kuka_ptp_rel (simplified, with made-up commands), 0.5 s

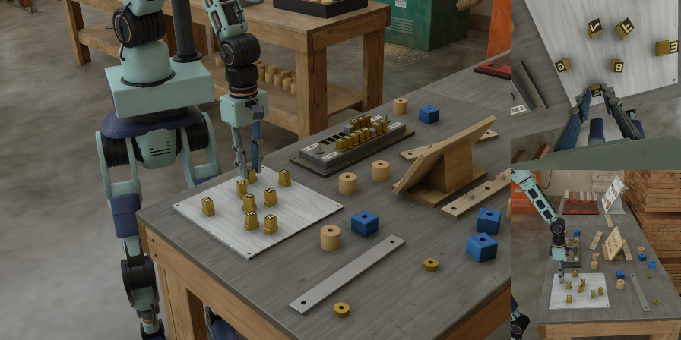R joints -25 31 -3 119 3 30 1, 419 160 42, 1 0 -100, 33 -94 1, 27. Torso joints 399. Base. Camera 1637 -174 704, -85 24 -47, 31 95 -7

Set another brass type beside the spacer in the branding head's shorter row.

PTP_REL {A1 0.02, A2 0.14, A3 0.00, A4 -0.03, A5 0.01, A6 -0.07, A7 0.00}
GRIP(13.9)
